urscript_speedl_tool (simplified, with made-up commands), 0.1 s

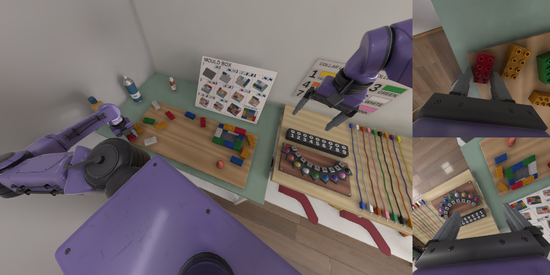R 344 349 283, 0 100 0, -79 0 62, 94. L -428 673 404, 0 100 0, 75 0 66, 45. Base. Head 38 59. Camera 704, 0 86 51, 100 0 0

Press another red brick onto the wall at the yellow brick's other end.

right: speedl(in_tool([0.000, 0.000, 0.000, 0.00, 0.00, 0.00]), a=5)
right: rq_move(0)
left: speedl(in_tool([0.000, 0.000, 0.000, 0.00, 0.00, 0.00]), a=5)
left: rq_move(242)
set_base([0.000, 0.000, 0.00])
set_head([0.00, 0.00])
